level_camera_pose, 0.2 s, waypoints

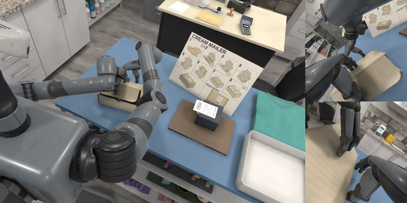R -28 842 815, -5 99 -10, -93 0 37, 70, tips 17 4 123, 28 90 125, 6 90 125, -16 90 121. L -70 767 699, -2 100 -5, -27 -5 -96, 77, tips 17 0 124, 28 -94 125, 6 -94 125, -17 -93 121. Base. Camera 1767, 9 78 62, 99 -12 0
R493710454495599490407500537070t500500500i500500500m500500500r500500500 L482692425498600495473495404077t500500500i500500500m500500500r500500500 B500500500

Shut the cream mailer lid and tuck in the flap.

R493710454496599490407500537069r500499500 L483693424501600504473504404071t500495501i500502501m500501500r500502500
